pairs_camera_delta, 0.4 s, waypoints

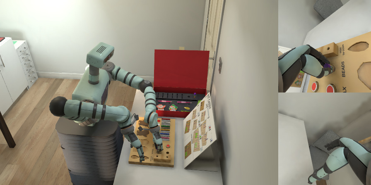R -11 290 1241, 4 81 59, 53 49 -70, 81, tips 13 -10 103, 18 89 104, 3 90 105. L 113 346 1573, 4 81 59, -48 -51 72, 9, tips 13 -27 104, 17 -48 106, 4 -48 106. Base. Camera 1266, -4 -81 -59

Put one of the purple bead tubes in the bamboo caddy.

R: position x=+0 y=+0 z=+0 | L: position x=+1 y=+1 z=+1 grip=-9 thumb thumb_x=+1 thumb_y=-10 thumb_z=-2 index index_x=+0 index_y=+7 index_z=-2 middle middle_x=+0 middle_y=+3 middle_z=-1 | base forward=+0 left=+0 turn_left=+0.0
